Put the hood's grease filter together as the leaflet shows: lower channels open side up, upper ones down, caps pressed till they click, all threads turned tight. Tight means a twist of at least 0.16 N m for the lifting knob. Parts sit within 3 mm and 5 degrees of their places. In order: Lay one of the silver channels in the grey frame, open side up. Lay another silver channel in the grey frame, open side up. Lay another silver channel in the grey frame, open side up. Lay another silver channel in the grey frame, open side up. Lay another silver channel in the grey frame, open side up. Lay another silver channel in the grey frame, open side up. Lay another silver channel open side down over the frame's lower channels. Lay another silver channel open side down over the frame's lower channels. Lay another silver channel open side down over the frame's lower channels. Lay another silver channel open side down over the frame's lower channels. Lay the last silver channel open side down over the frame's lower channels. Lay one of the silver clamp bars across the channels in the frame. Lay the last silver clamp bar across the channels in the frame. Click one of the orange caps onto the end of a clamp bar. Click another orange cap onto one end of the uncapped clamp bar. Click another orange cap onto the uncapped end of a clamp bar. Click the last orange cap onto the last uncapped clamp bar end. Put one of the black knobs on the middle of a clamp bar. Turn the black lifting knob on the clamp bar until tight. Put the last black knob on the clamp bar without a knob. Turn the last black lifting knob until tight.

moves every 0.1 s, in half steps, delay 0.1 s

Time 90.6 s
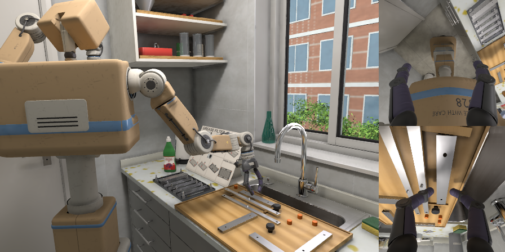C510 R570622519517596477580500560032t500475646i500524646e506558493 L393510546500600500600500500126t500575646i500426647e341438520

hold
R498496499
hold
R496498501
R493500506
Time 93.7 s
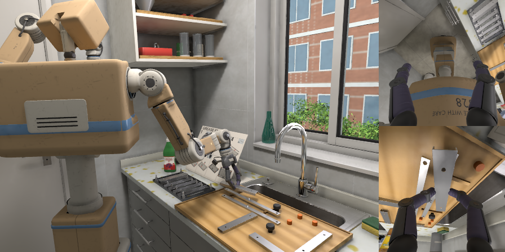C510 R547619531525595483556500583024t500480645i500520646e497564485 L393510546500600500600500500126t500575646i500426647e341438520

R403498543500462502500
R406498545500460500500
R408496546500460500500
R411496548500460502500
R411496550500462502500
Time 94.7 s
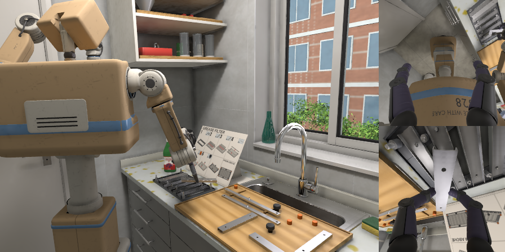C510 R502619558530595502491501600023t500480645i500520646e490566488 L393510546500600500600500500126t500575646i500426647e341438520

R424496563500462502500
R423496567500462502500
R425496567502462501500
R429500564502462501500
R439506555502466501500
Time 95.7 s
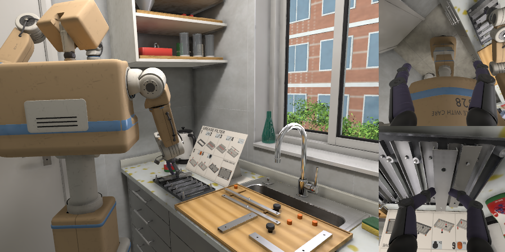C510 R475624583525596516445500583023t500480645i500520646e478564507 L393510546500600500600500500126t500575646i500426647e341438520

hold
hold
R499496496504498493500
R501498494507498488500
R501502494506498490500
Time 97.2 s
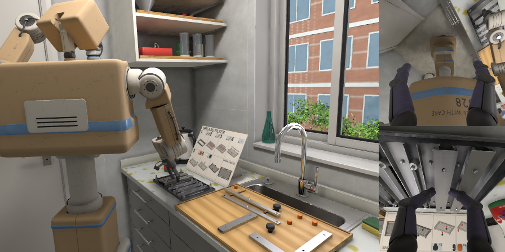C510 R476629582530593520444500583023t500480645i500520646e481564507 L393510546500600500600500500126t500575646i500426647e341438520

hold
R498498499
hold
hold
Rt500520492i500470487
Rt500509497i500487496
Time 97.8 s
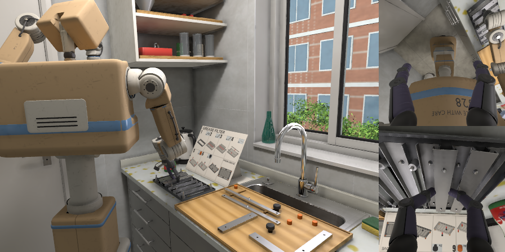C510 R476630582530593520444500583023t500480645i500520646e481564507 L393510546500600500600500500126t500575646i500426647e341438520

Rt500499500i500501500
Rt500498500i500502500
Ri500502500
hold
hold
R500484498
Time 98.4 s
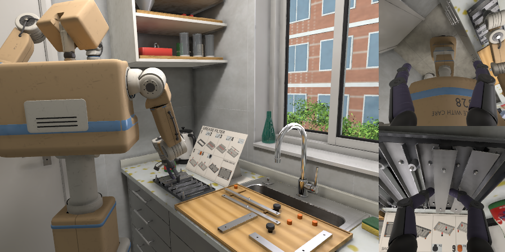C510 R476630582530593520444500583028t500477646i500522646e481564507 L393510546500600500600500500126t500575646i500426647e341438520

R501466496
R515452476499500502500i500501500
R533450449497502503500t500499500
R552464426493502506500t500498500
R563480411491502506500
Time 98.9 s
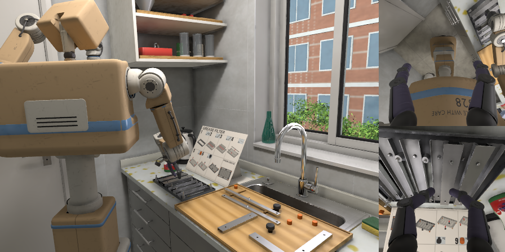C510 R479622578528594520444500583029t500478646i500523646e484565501 L393510546500600500600500500126t500575646i500426647e341438520

R568492404489502507500
R568496404489502507500i500501501e494512421
R566498406489502507500e483508430
R568498406490502509500e471506437
R570496403488502509500e461506450
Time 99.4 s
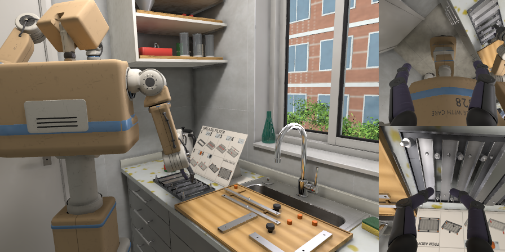C510 R496619555521597512445502583032t500476646i500524647e483569480 L393510546500600500600500500126t500575646i500426647e341438520

R570498403488502509500
R570498403488502509500
R570496403488502509500
R569496401488502509500
R565498402488502509500
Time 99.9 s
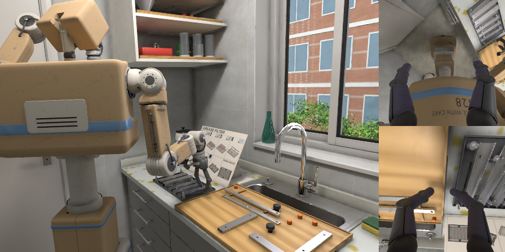C510 R514619530511599503445504584032t500476646i500524647e471570472 L393510546500600500600500500126t500575646i500426647e341438520

R563500401490502509500
R561498399492502508500
R558498396495500505500
R553498395499500504500
R548498390502500501500
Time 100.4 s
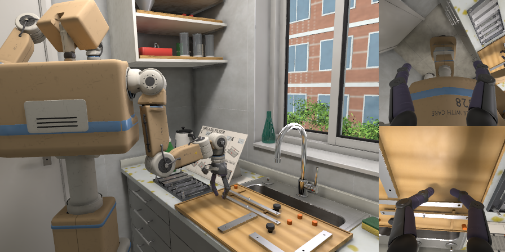C510 R530619505503600496446505584032t500476646i500524647e470571474 L393510546500600500600500500126t500575646i500426647e341438520

R543498387506500499500
R533502389507500494500
R521504398508500490500
R510510422508500490500
R504514448506500492500
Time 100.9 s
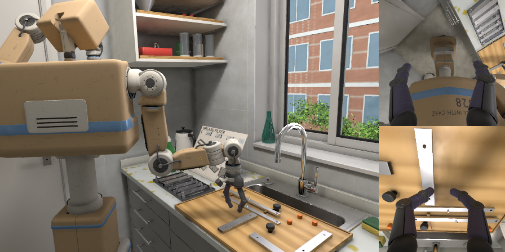C510 R540620479505600503445500584032t500476646i500524647e470571480 L393510545500600500600500500126t500575646i500426647e341438520

R501512471
hold
hold
hold
R497508495500498498500
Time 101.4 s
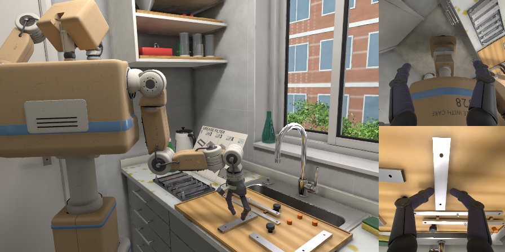C510 R541622472508599506445499584032t500476646i500524647e470571483 L393510546500600500600500500126t500575646i500426647e341438520

R494520493500496498500
R496524493
R497520497
R500512498
R498506499
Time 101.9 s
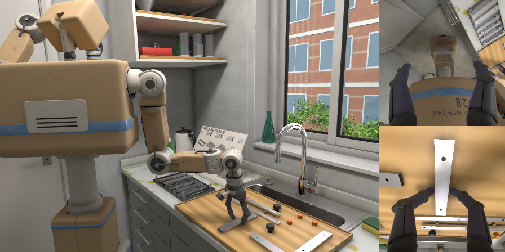C510 R541627471509599506444500583032t500476646i500524647e470571484 L393510546500600500600500500126t500575646i500426647e341438520

hold
hold
Rt500504501i500494500
hold
Rt500504500i500494499
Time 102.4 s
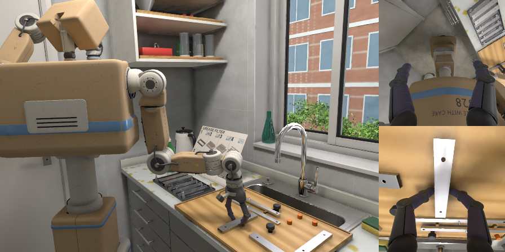C510 R541628471509599506444500583028t500477646i500522647e470571484 L393510546500600500600500500126t500575646i500426647e341438520

Rt500505498i500492497
Rt500514495i500480492
Rt500521491i500469486
R500494498t500522490i500468484
R498480500t500522490i500468484
R499464506498500500500i500468485
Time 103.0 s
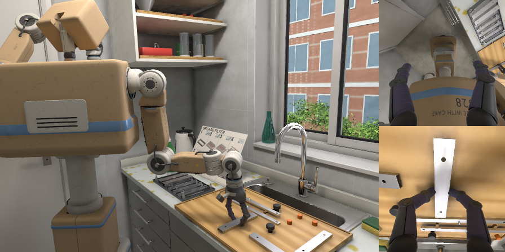C510 R541628471509599506444500583024t500480646i500520646e470571484 L393510546500600500600500500126t500575646i500426647e341438520

R501454531
R503450557497502503500i500467484
R495462583495502503500
R484476598493502504500
R471488601495502503500
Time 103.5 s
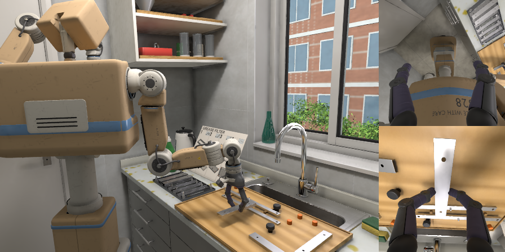C510 R541619482507600502445503583023t500480645i500520646e470571479 L393510546500600500600500500126t500575646i500426647e341438520

R460492602497500503500
R453496597
R447498597e505498495
R444498595e506498499
R442498594504500499500
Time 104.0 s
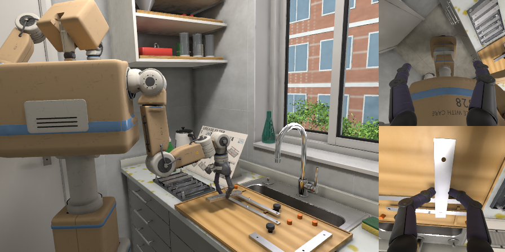C510 R531617508506600498445505583023t500480645i500520646e470571475 L393510546500600500600500500126t500575646i500426647e341438520

R442498592
R438500593504500499500
R433500592504500499500
R432498588506500499500
R430498588
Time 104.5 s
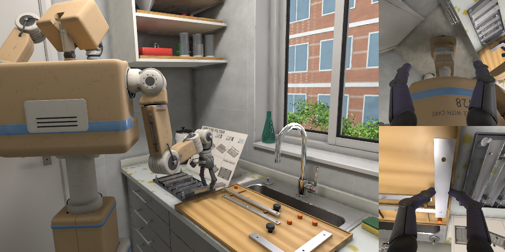C510 R516618532507600499445505583023t500480645i500520646e474570477 L393510546500600500600500500126t500575646i500426647e341438520

R430498588504500499500
R430498586504500499500
R430498586506498501500
R432498588506498501500
R434498587506498501500
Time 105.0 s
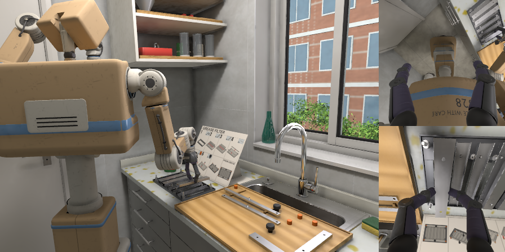C510 R498619554509600501445504583023t500480645i500520646e477569488 L393510546500600500600500500126t500575646i500426647e341438520

R441502580
R449510570504500501500
R466518547504500501500
R483522523
R493514506
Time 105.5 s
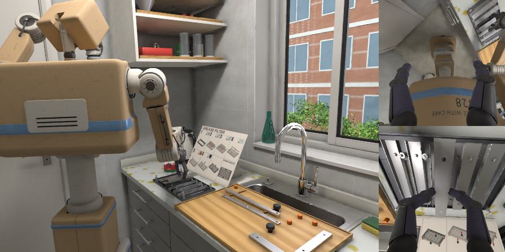C510 R485622573509600504444502583023t500480645i500520646e474566503 L393510546500600500600500500126t500575646i500426647e341438520

hold
hold
hold
R500498498
R500502498500498502500
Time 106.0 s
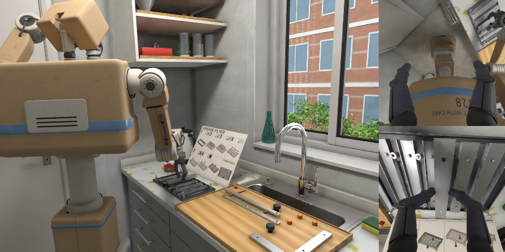C510 R484624574509600505444501583023t500480645i500520646e474566503 L393510546500600500600500500126t500575646i500426647e341438520

R499506496499498502500
R497508497
R498508499
R500508498
R500506498
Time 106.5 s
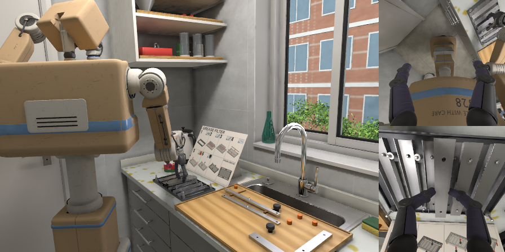C510 R484627574507600504444501583023t500480645i500520646e473566504 L393510546500600500600500500126t500575646i500426647e341438520

R500506498
R498508499
R498506499
hold
hold
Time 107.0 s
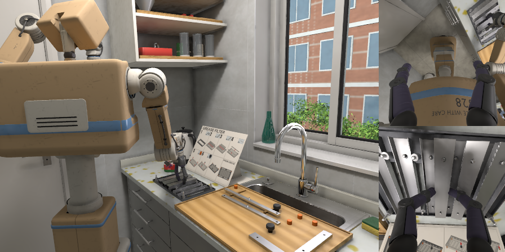C510 R484629574507600504444501583023t500480645i500520646e473566504 L393510546500600500600500500126t500575646i500426647e341438520

Rt500520492i500470487
Rt500509497i500486495
Rt500499500i500501500
Rt500497500i500502500
R498498499i500503500
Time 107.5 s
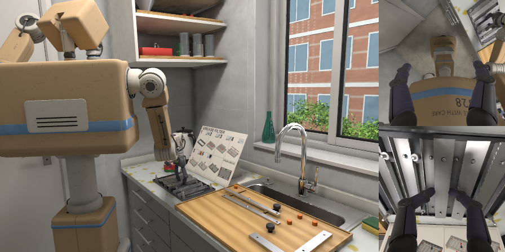C510 R484629574507600504444501583026t500478646i500521647e473566504 L393510546500600500600500500126t500575646i500426647e341438520

hold
hold
R499484496
R499466496500502500500
R509454477500508500500i500502500
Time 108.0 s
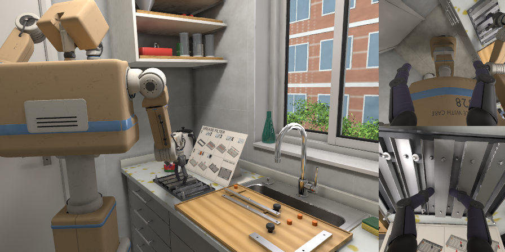C510 R484627574507600504444501583030t500476646i500523646e473566504 L393510546500600500600500500126t500575646i500426647e341438520

R524452453500518498500
R540464427497526497500t500499500
R553480410497532495500
R555492403497532495500
R559496400495532495500
